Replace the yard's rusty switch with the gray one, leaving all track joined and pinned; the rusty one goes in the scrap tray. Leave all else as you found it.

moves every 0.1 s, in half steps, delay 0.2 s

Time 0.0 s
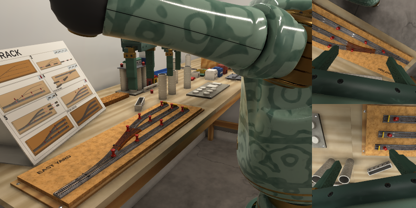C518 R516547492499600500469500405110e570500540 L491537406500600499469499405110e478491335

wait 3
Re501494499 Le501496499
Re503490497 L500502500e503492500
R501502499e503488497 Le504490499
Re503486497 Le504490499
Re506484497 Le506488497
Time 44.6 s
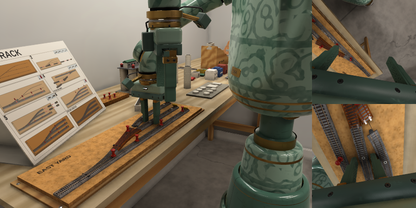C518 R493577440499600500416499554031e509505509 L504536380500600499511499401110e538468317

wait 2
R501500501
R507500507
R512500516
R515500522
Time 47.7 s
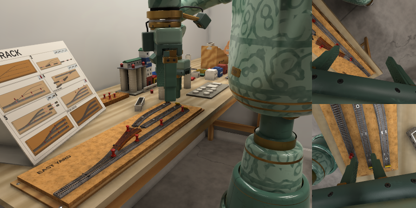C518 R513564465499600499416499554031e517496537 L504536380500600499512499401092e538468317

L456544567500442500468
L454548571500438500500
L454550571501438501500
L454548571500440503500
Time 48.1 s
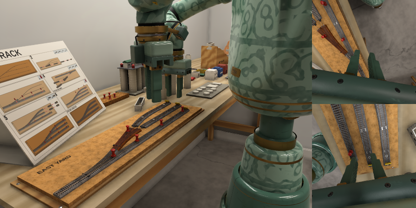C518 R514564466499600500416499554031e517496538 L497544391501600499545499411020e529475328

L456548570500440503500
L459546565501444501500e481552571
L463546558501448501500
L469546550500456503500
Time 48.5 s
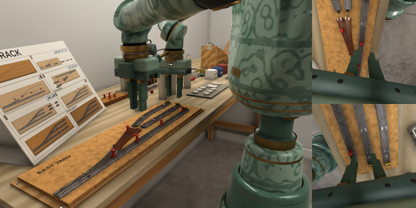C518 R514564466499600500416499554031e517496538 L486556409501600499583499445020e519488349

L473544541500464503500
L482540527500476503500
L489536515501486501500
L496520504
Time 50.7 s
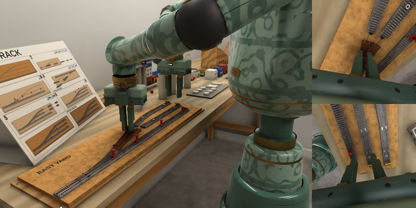C518 R514564466499600500416499554031e517496538 L478574422500600500597500477009e520500365

L499442496
L494442476
L487446453500500500500
L482458430e507478445
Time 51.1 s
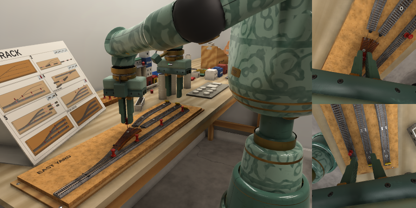C518 R514564466499600500416499554031e517496538 L478567422500600500597500477009e518496363

L478474414
L476488408
L473496405
L473500405
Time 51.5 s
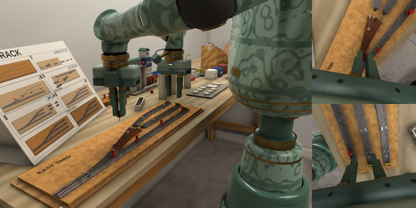C518 R514564466499600500416499554031e517496538 L474558408500600500597500477009e519490351

L475498404
L473498402
L473500405
L474502410
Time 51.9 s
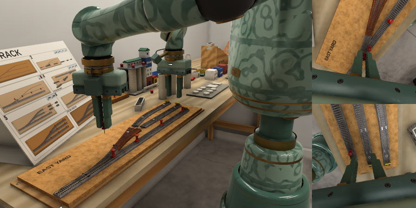C518 R514564466499600500416499554031e517496538 L468558387500600500597500477009e523488341

L477504413
L481510423
L482516433
L487522453
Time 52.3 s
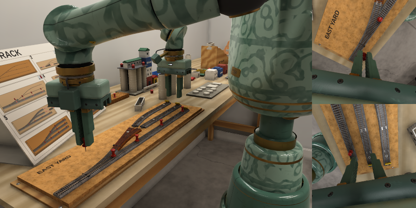C518 R514564466499600500416499554031e517496538 L461558366500600501597500477009e525486335

R499498496 L493524471
R487494480500496500500 L498516486
R472490458500494500500
R459490437500492500500 L500500500
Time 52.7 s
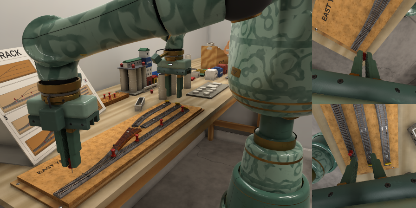C518 R514564466499600500416499554031e517496537 L458563355500600500597500477009e526488336

R448494425500490500505
R444496418500488500500
R444498415499488501500
R444498415499488501500
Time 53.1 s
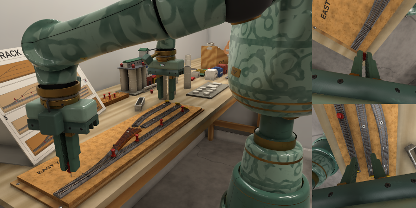C518 R505562453499600500413499549034e510496525 L458564355500600500597500477009e526488336

R443498417499488501500
R443500417499488501500
R444502418499488501500
R448506423500490503500
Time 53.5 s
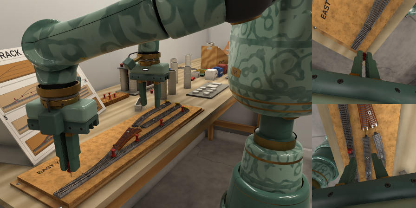C518 R492562435499600500409499541036e504495505 L458564355500600500597500477009e526488336

R452512430500490503500
R460524442499492501500
R468534453499494501500
R483538472499496501500
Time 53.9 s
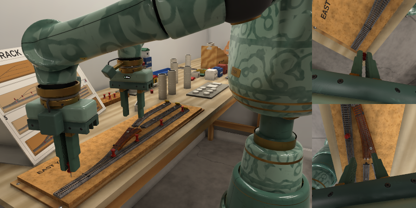C518 R480564418499600501406499533036e504494484 L458564355500600500597500477009e526488336

R492536488
R496522498
hold
hold
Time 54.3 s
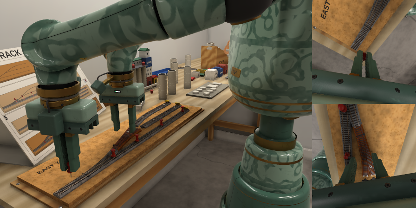C518 R475571411499600500405499530036e508497473 L458564355500600500597500477009e526488336

R501500501
R501502501
R499512501
R499520501
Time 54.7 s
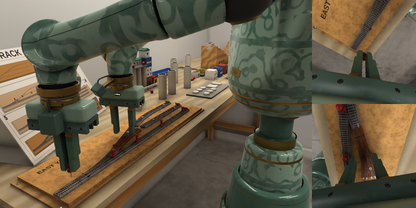C518 R475572411499600500405499530036e508497473 L458564355500600500597500477009e526488336

R500520500
R500516500
R500508500
hold
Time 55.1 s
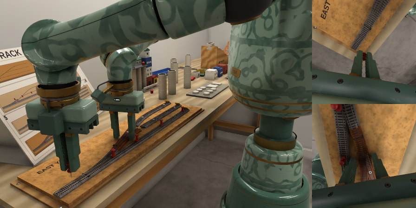C518 R475576411499600500405499530036e510499471 L458564355500600500597500477009e526488336

R501500499
R501500501500498500465
R501500501
hold
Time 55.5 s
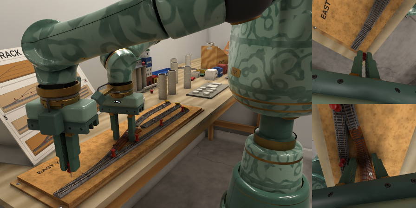C518 R475577411499600500405499530035e510500471 L458564355500600500597500477009e526488336

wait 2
R501500504
R504500510
R504500513
R502500511
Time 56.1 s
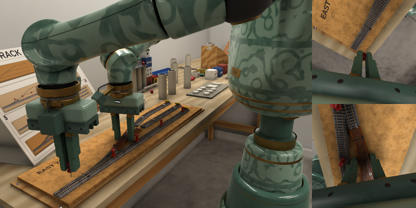C518 R475577411499600500404499529029e510500471 L458564355500600500597500477009e526488336

hold
R501500501
hold
hold
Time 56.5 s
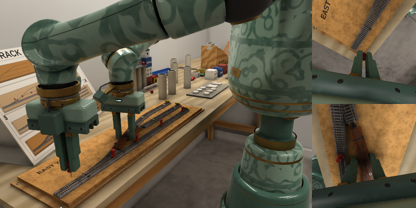C518 R475577413499600500404499529029e509500474 L458564355500600500597500477009e526488336

R501486501
R501468501e491490511
R501444501e485478516
R503428500e481466518
R503434500
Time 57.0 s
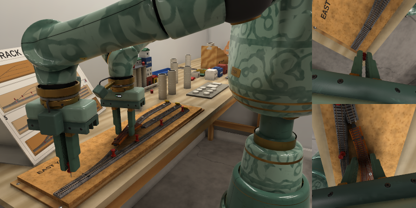C518 R475572413499600500404499529029e508499475 L458564355500600500597500477009e526488336

R501450501
R500472500
R500490500
hold
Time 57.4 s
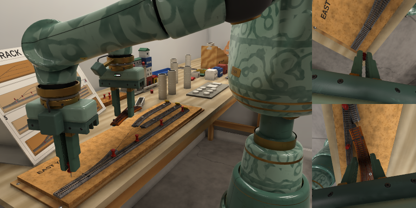C518 R476560413498600500404498529029e504492479 L458564355500600500597500477009e526488336

hold
B499499500
B497496501
B494493501
B490489502
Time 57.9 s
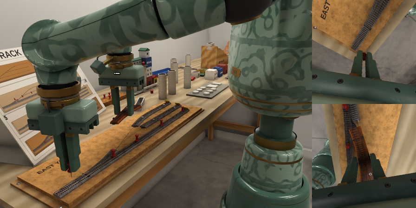C518 R476559413499600500404499529029e504491479 L458564355500600500597500477009e526488336

B487484502
B484480503
B481477504
R501498501 B478474504
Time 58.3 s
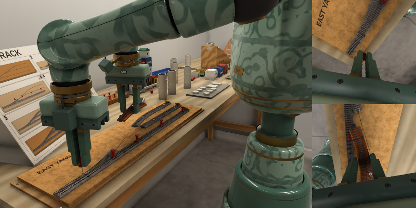C518 R480559419499600500404499529029e508491484 L463564360500600500597500478009e530488341

R503498500501500501500 B476470504
B474467505
B471465506
B469462506
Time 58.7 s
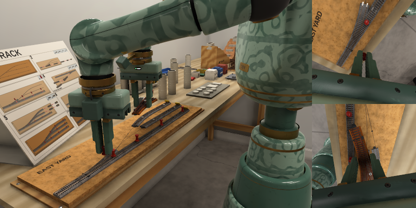C518 R489559431498600501404498527029e515491495 L472564372500600500598500479009e539488353

B467460506
B466459506
B465457507
B464456507
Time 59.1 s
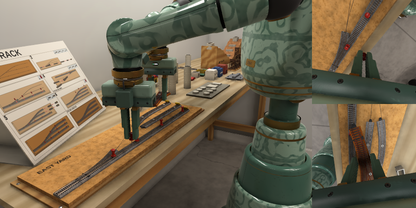C518 R501559447498600501403498526029e526491512 L486564388500600500598500481009e552488370

B463455507
B463455507
B463455507
B464456507
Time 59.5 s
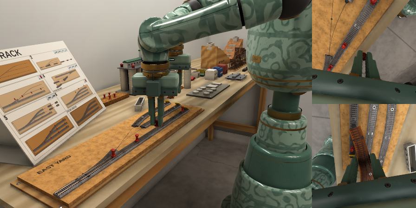C518 R515559467498600501403498523029e538491531 L501564408500600500599500483009e567488391

B464456507
B465457506
B466458506
B468461506
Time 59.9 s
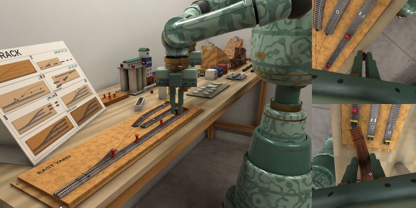C518 R528559487498600501402498521029e550491552 L515564427500600500599500485009e582488412

B470463506
B471465506
B473468505
B476470504
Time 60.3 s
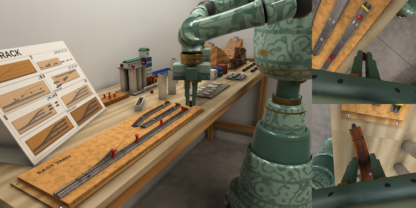C518 R539559504498600500402498520029e560491570 L527564445500600500599500487009e595488431

B479474504
B481478504
B484481503
B488485502
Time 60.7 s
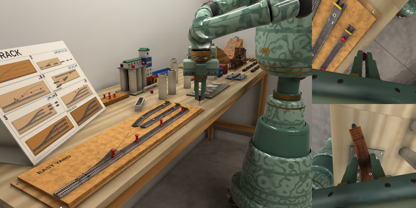C518 R547559517498600500402498518029e567491584 L536564458500600500599500488009e605488445

B491489502
B494493501
hold
hold
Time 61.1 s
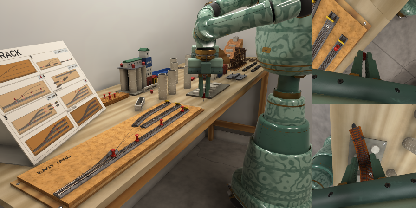C518 R551559524498600500402498518029e571491592 L540564464500600500599500489009e610488453

hold
hold
hold
R498470510
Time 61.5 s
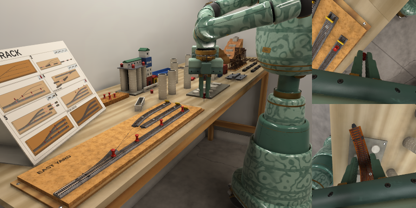C518 R551559524498600501402498518029e572491592 L540564464500600500599500489009e610488454

R490446522500502500500
R479444549500506500500
R470454571500510500500
R463470587500512500500
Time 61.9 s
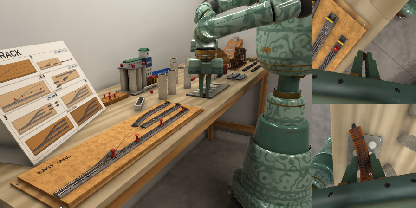C518 R550552527498600500402498519029e570488595 L541564464500600500599500489009e610488454

R459486594501512499500
R459496597501512499500
R457498599500512500500
R456498600500512500500e505502580
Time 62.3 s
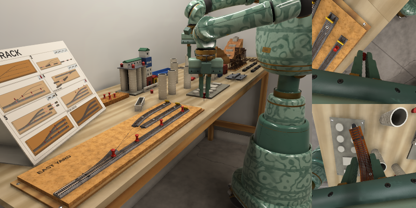C518 R541547547498600500404498528029e565483613 L540564464500600500599500489009e610488454

R456500600501512499500
R457500599500512500500
R457500596500512500500
R459500597500512500500
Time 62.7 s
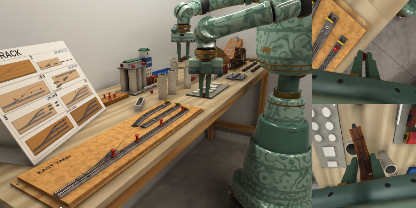C518 R532547569499600500407499536029e566483631 L540564464500600500599500489009e610488454

R457498599500512500500
R457498599500512500500
R457500599500514500500
R456500597500514500500
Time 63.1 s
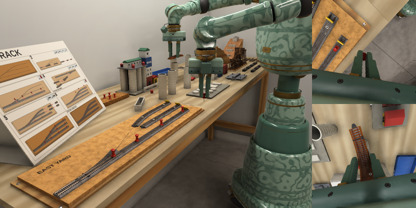C518 R522547591499600500411499545029e569481644 L541564464500600500599500489009e610488454

R456500597501512501500
R459504594501512501500
R462512589500512500500
R467528576500510500500
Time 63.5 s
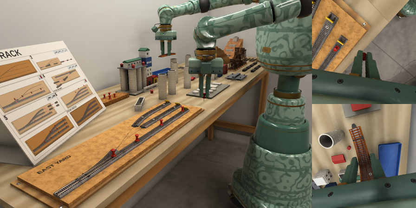C518 R513547613499600500416499554029e573480653 L540564464500600500599500489009e610488454

R472542564501508501500
R479552546501506501500
R486558532
R491558519501502501500
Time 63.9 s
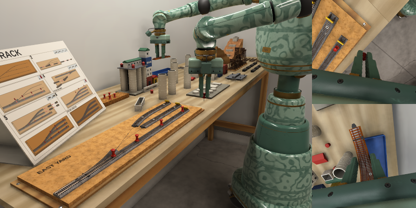C518 R506554630499600500420500560029e573482653 L540564464500600500599500489009e610488454

R495554510
R498548504
R501540501
R501522499
